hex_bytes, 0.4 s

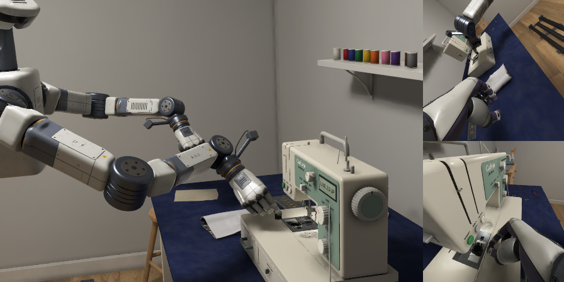R 145 471 1353, 60 79 15, 19 4 -98, 0, tips 15 38 124, 16 55 126, 6 44 67, -10 42 60, -21 41 54. L -87 447 1755, 16 98 6, -43 2 90, 19, tips 15 -30 124, 21 -63 125, 4 -64 125, -13 -64 122, -28 -66 109. Base. Camera 1342, -1 20 98, 100 5 0

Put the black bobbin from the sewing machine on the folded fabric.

76B5937779257EF689FFF8008008008008008008007F280E800800800800800800800800800800800800CEE800800800800800800800800800800800800800800800800800800
